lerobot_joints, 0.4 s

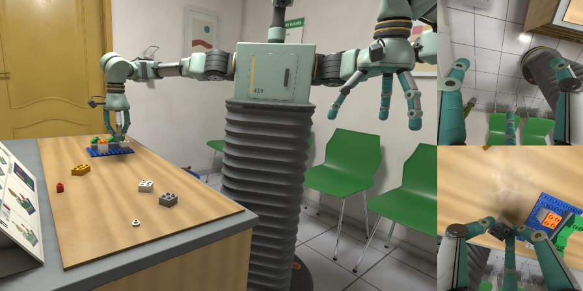R joints 111 105 -112 121 -131 110 -57, 261 -523 98, 1 1 -100, -78 -63 -1, 20, tips 0 -38 147, 4 6 146, -8 4 144. L joints 104 44 -88 103 -120 123 -73, 481 226 250, 0 0 -100, 0 -100 0, 142, tips 0 82 147, 71 -41 147, -71 -41 147. Torso joints 343. Base. Camera 1067 27 298, -95 -21 -23, -22 97 6
{"right_j1.pos": 110.8, "right_j2.pos": 104.8, "right_j3.pos": -111.9, "right_j4.pos": 121.2, "right_j5.pos": -131.0, "right_j6.pos": 110.3, "right_j7.pos": -57.4, "right_grip.pos": 14, "right_thumb_x.pos": 0.0, "right_thumb_y.pos": -38.0, "right_thumb_z.pos": 146.6, "right_index_x.pos": 4.0, "right_index_y.pos": 5.7, "right_index_z.pos": 145.6, "right_middle_x.pos": -8.0, "right_middle_y.pos": 4.5, "right_middle_z.pos": 144.2, "left_j1.pos": 103.8, "left_j2.pos": 44.0, "left_j3.pos": -87.6, "left_j4.pos": 102.7, "left_j5.pos": -120.5, "left_j6.pos": 123.3, "left_j7.pos": -73.0, "left_grip.pos": 100, "left_thumb_x.pos": 0.0, "left_thumb_y.pos": 82.0, "left_thumb_z.pos": 146.6, "left_index_x.pos": 71.1, "left_index_y.pos": -41.0, "left_index_z.pos": 146.5, "left_middle_x.pos": -71.1, "left_middle_y.pos": -41.0, "left_middle_z.pos": 146.5, "t1.pos": 343.2, "forward.pos": 0.0, "left.pos": 0.0, "turn_left.pos": 0.0}

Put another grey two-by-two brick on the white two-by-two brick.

{"right_j1.pos": 103.5, "right_j2.pos": 119.6, "right_j3.pos": -102.9, "right_j4.pos": 122.2, "right_j5.pos": -133.5, "right_j6.pos": 113.4, "right_j7.pos": -81.2, "right_grip.pos": 4, "right_thumb_x.pos": 0.0, "right_thumb_y.pos": -26.4, "right_thumb_z.pos": 144.0, "right_index_x.pos": -6.3, "right_index_y.pos": -3.2, "right_index_z.pos": 138.0, "right_middle_x.pos": 1.4, "right_middle_y.pos": -0.8, "right_middle_z.pos": 138.7, "left_j1.pos": 103.8, "left_j2.pos": 43.9, "left_j3.pos": -87.7, "left_j4.pos": 102.4, "left_j5.pos": -120.5, "left_j6.pos": 123.3, "left_j7.pos": -73.2, "left_grip.pos": 100, "left_thumb_x.pos": 0.0, "left_thumb_y.pos": 82.0, "left_thumb_z.pos": 146.6, "left_index_x.pos": 71.1, "left_index_y.pos": -41.0, "left_index_z.pos": 146.5, "left_middle_x.pos": -71.1, "left_middle_y.pos": -41.0, "left_middle_z.pos": 146.5, "t1.pos": 342.7, "forward.pos": 0.1, "left.pos": 0.2, "turn_left.pos": 0.0}
